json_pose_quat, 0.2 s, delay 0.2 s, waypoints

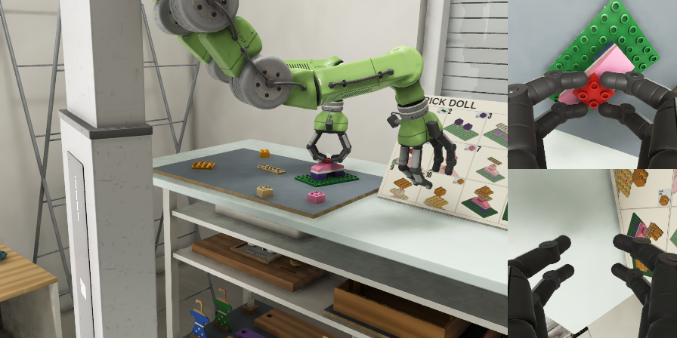R 522 -277 123, 40 -7 -92, 92 -4 40, 44, tips 18 -30 147, 18 30 146, -18 30 146, -18 -30 146. L 544 110 63, 0 2 -100, -72 69 2, 11, tips 19 14 130, 18 -12 131, -18 -12 131, -18 15 132. Base. Camera -381 -1041 416, 49 83 -25, 86 -50 2
{"right": {"position": [0.522, -0.277, 0.123], "rotation": [0.165, 0.711, 0.672, 0.123], "gripper": 0.044, "thumb": [0.018, -0.030, 0.147], "index": [0.018, 0.030, 0.146], "middle": [-0.018, 0.030, 0.146], "ring": [-0.018, -0.030, 0.146]}, "left": {"position": [0.544, 0.110, 0.063], "rotation": [0.004, -0.394, 0.919, 0.011], "gripper": 0.011, "thumb": [0.019, 0.014, 0.130], "index": [0.018, -0.012, 0.131], "middle": [-0.018, -0.012, 0.131], "ring": [-0.018, 0.015, 0.132]}, "base": [0.000, 0.000, 0.000]}

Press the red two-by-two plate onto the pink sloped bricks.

{"right": {"position": [0.523, -0.277, 0.122], "rotation": [0.165, 0.711, 0.672, 0.122], "gripper": 0.043, "thumb": [0.018, -0.031, 0.146]}, "left": {"position": [0.542, 0.110, 0.050], "rotation": [0.001, -0.393, 0.920, 0.012], "gripper": 0.000, "thumb": [0.019, 0.009, 0.127], "index": [0.018, -0.002, 0.126], "middle": [-0.017, -0.002, 0.126], "ring": [-0.018, 0.001, 0.124]}}
